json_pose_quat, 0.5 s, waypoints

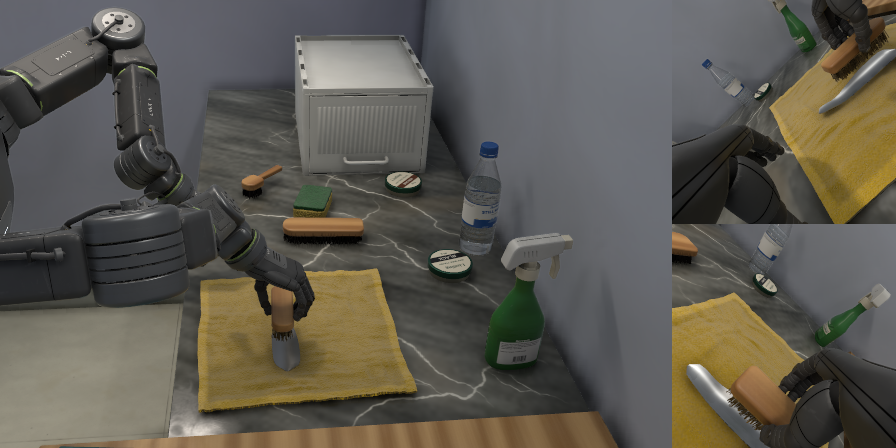R 527 -21 833, 0 0 -100, 100 0 0, 29, tips 13 18 104, 17 59 106, 3 59 105, -10 58 102, -23 56 91. L 427 163 823, 7 -1 -100, -100 3 -7, 81, tips 13 11 103, 17 -88 105, 4 -89 105, -10 -90 102, -23 -87 86. Base. Camera 456 -920 1530, 14 84 -52, 99 -15 2
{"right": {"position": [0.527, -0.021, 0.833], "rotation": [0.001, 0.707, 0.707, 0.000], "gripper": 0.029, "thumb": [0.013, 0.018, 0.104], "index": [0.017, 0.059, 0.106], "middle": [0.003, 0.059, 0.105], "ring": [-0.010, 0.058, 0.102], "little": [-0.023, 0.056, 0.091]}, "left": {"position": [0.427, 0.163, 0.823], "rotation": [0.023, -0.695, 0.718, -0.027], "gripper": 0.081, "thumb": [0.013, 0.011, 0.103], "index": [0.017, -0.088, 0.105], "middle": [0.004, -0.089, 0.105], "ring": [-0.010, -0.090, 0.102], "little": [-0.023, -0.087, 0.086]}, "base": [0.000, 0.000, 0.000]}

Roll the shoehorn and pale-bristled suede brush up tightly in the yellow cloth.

{"right": {"position": [0.531, -0.024, 0.801], "rotation": [0.001, 0.698, 0.716, 0.000], "gripper": 0.014, "thumb": [0.012, 0.030, 0.101], "index": [0.017, 0.052, 0.104], "middle": [0.003, 0.055, 0.104], "ring": [-0.010, 0.056, 0.102], "little": [-0.023, 0.055, 0.091]}, "left": {"index": [0.018, -0.089, 0.105], "middle": [0.004, -0.090, 0.105], "little": [-0.023, -0.088, 0.085]}}
